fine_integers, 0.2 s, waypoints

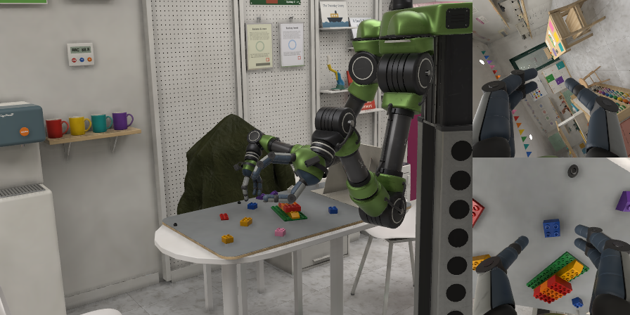R 524 -481 803, -1 0 -100, -49 -87 0, 73, tips 0 -45 146, 12 44 146, -12 44 146. L 490 549 1113, 91 28 -29, -39 38 -84, 43, tips 0 30 145, 12 -29 146, -12 -29 146. Base. Camera 512 1730 1422, 3 -98 -20, -100 -2 -4
52412,-48137,80297,30387,-7972,-125,7265,0,-4535,14569,1151,4433,14640,-1151,4448,14639,49050,54942,111293,-12032,14738,-5306,4277,0,3049,14535,1151,-2938,14628,-1152,-2938,14628,0,0,0

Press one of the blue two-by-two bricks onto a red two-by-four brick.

52454,-48144,80263,30377,-7980,-92,7259,0,-4529,14574,1152,4472,14638,-1152,4411,14638,49054,54947,111290,-12043,14746,-5305,4307,0,3025,14555,1152,-2973,14634,-1151,-2973,14634,1,1,0
